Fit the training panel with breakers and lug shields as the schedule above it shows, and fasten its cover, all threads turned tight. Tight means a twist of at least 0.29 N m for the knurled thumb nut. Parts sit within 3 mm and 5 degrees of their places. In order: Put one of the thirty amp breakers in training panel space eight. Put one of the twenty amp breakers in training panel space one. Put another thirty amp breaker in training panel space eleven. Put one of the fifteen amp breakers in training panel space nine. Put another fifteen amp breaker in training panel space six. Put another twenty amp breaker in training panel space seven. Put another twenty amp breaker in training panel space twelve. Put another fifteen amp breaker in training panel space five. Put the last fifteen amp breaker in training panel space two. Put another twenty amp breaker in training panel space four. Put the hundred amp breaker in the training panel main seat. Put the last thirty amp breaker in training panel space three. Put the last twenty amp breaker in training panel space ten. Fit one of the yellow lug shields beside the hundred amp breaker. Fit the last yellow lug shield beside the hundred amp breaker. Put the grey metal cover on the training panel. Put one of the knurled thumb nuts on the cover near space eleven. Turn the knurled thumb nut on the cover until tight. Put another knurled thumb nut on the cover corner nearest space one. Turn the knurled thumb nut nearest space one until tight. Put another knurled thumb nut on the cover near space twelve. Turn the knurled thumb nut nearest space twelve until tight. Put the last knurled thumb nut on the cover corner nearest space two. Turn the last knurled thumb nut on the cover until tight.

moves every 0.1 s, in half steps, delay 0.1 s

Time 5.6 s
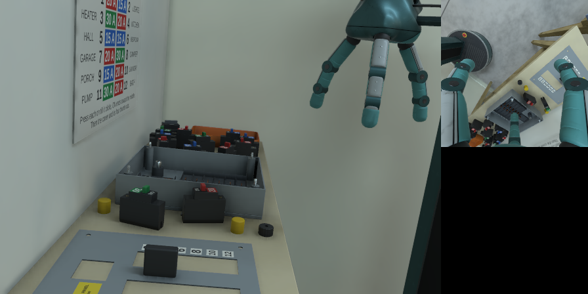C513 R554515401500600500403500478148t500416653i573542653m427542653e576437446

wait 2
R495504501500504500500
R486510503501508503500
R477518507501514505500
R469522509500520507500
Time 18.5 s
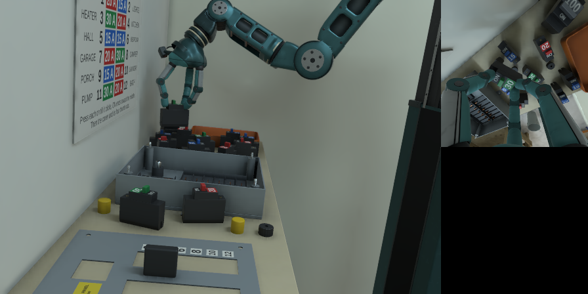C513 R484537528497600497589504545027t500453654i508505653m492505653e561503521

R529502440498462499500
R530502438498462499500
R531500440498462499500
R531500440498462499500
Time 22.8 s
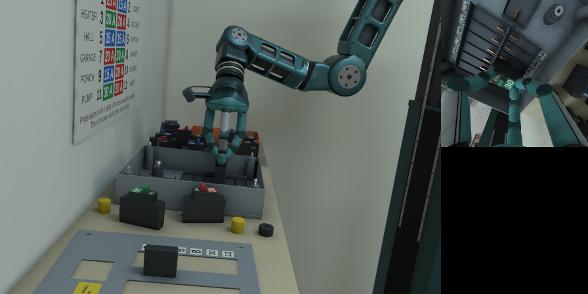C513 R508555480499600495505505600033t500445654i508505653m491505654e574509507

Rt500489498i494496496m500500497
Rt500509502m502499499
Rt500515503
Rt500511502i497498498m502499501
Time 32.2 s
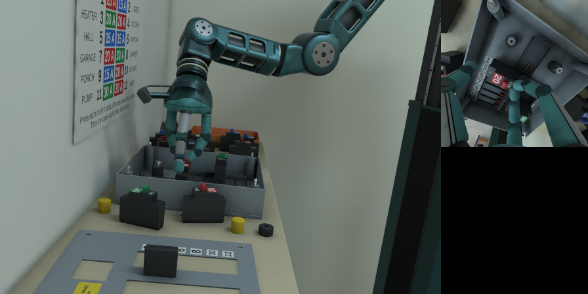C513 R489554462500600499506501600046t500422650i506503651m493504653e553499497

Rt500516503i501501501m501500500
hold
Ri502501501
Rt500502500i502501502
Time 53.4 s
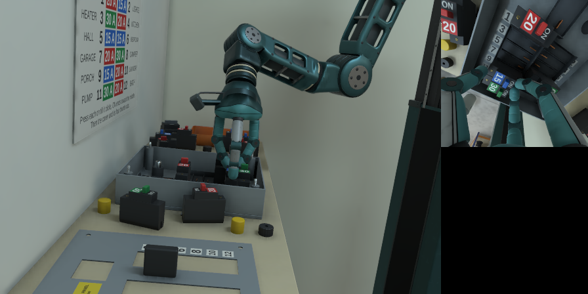C513 R513555460501600499504501600044t500427651i508505654m492505652e574509501

Rt500510502i493496495
Rt500512503m505497499
hold
hold
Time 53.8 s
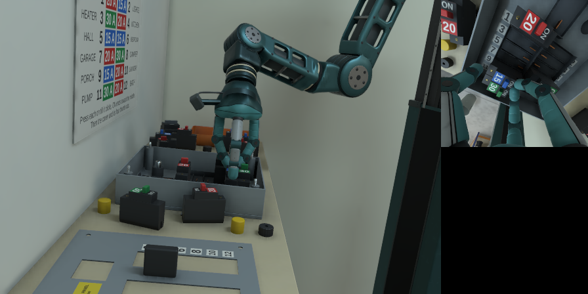C513 R513555460501600499504501600039t500433652i507504653m493504652e574509501

hold
R501476498
R499456506502502501500
R487462530503516499500t500502500i501501501m499500500
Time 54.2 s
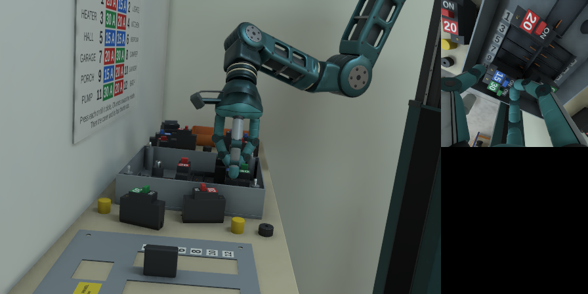C513 R513551460500600499504501600037t500434653i506504652m493504653e574509501

R476482553503528499500t500503500
R469494568500534500500t500503500
R468498569500536500500t500502500
R467500567500538500500
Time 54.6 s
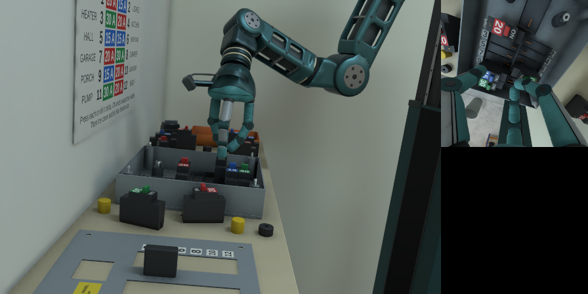C513 R508547472500600499525501597037t500437653i508504653m492505653e573509504

R467502564502538501500t500501500
R468502565502536501500
R468500565502536501500
R468500565500536500500
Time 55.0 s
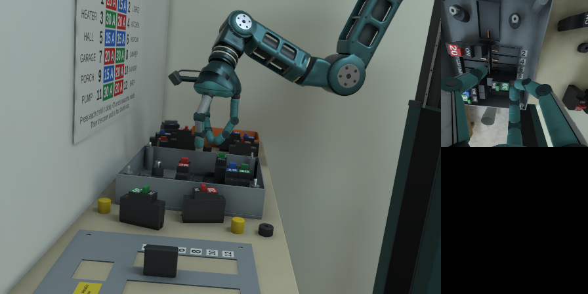C513 R501548486500600500550500586037t500438653i508504653m492505653e572509508

R467502567500536500500
R467500567502536501500
R466500566503536499500
R467500564502536501500
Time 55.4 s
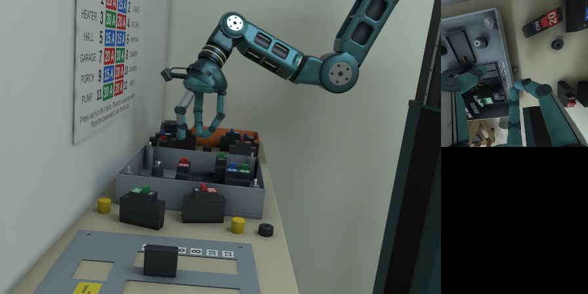C513 R493548501500600500572500569037t500438653i508504653m492505653e569508511

R468500565500536500500
R467500567500536500500
R467502567502536501500
R468500565502536501500
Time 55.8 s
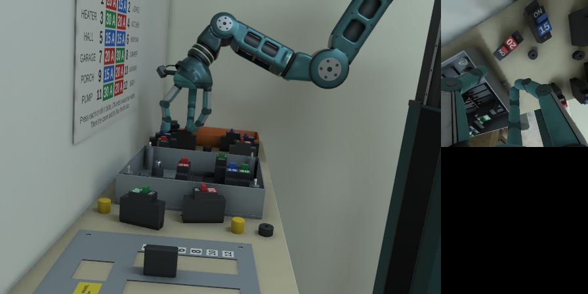C513 R486548515501600499588500547037t500438653i508504653m492505653e564506515

R468502565502536501500
R468506562502536501500
R471512557500534500500
R479512543500526500500
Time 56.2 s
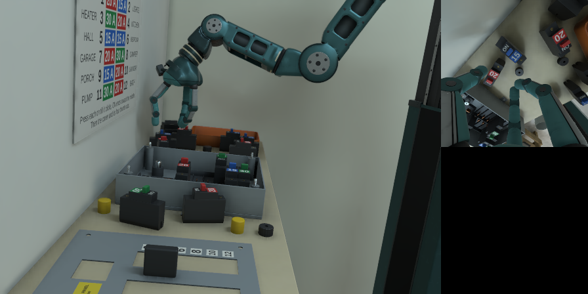C513 R479549529500600500598500522037t500438653i508504653m492505653e559503519

R485510529502516501500
R494508515502508501500
R497502505
R499500502500502500500
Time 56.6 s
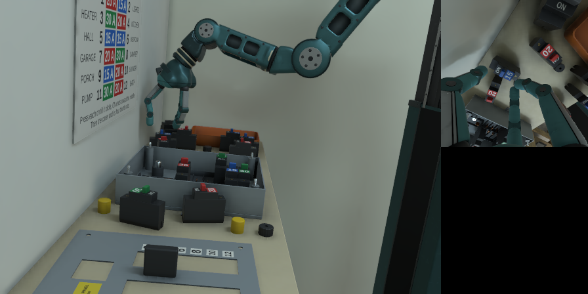C513 R477551534500600500599500511037t500438653i508504653m492505653e557502520

hold
hold
R500516500
R500534500
